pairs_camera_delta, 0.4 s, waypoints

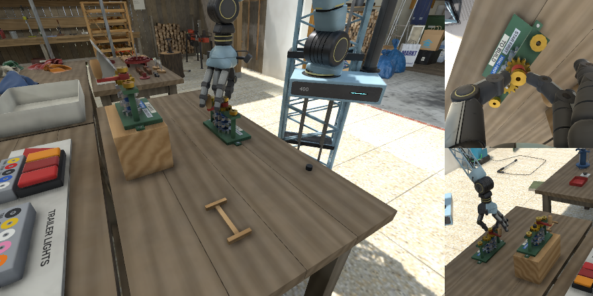R 8 -195 848, 2 86 52, -52 45 -73, 22, tips 0 -25 175, 30 99 175, 0 21 177, -30 99 175. Base. Camera 436, -2 -85 -52

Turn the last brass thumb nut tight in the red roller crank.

position x=+1 y=-1 z=+0 rotation rx=+0.1 ry=+4.3 rz=+2.9 grip=-14 thumb thumb_x=+0 thumb_y=+8 thumb_z=-2 index index_x=+0 index_y=-4 index_z=+1 middle middle_x=+0 middle_y=-15 middle_z=-5 ring ring_x=+0 ring_y=-4 ring_z=+2 | base forward=+0 left=+0 turn_left=+0.0
